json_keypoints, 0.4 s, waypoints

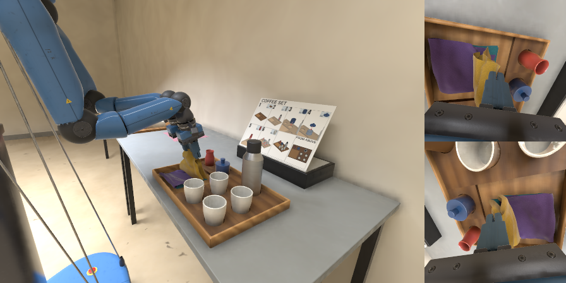R 532 -167 937, 29 0 -96, -96 -1 -29, 2. L 533 -66 937, 30 -1 -95, 95 1 30, 2. Base. Camera 173 -849 1233, 51 81 -30, 85 -53 2
{"right": {"points": [497.8, -167.2, 1051.8, 542.9, -167.0, 940.1, 521.9, -167.3, 933.8]}, "left": {"points": [496.8, -64.9, 1051.9, 542.9, -65.4, 940.6, 522.1, -65.6, 934.1]}, "base": [0.0, 0.0, 0.000]}

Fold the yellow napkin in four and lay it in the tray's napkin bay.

{"right": {"points": [493.1, -166.4, 1050.4, 538.4, -166.9, 938.8, 518.5, -167.2, 932.7]}, "left": {"points": [491.4, -65.9, 1050.8, 537.4, -65.8, 939.5, 518.3, -65.9, 933.4]}, "base": [0.0, -0.1, 0.000]}
